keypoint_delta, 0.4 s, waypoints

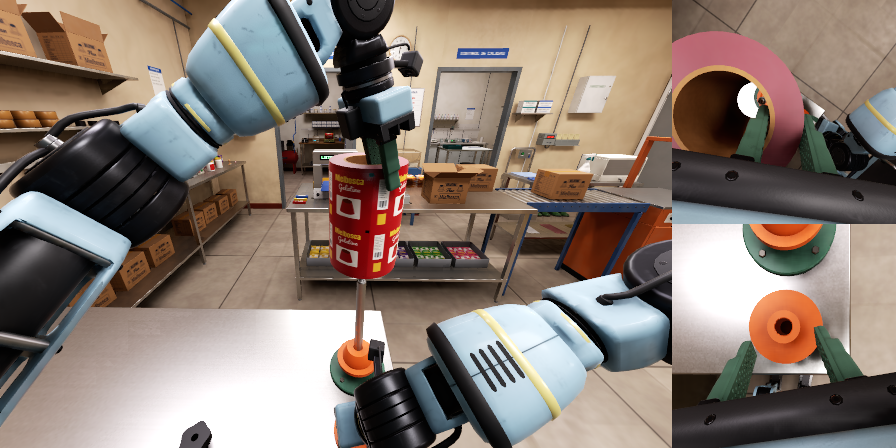R 50 491 247, -7 91 41, 99 -1 17, 62. L 76 83 369, 28 94 18, 38 7 -92, 30. Base. Camera 590, 0 40 92, 100 0 0

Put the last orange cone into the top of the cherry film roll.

R500507503500500500500500500 L501494497486499532509502476 B500500500
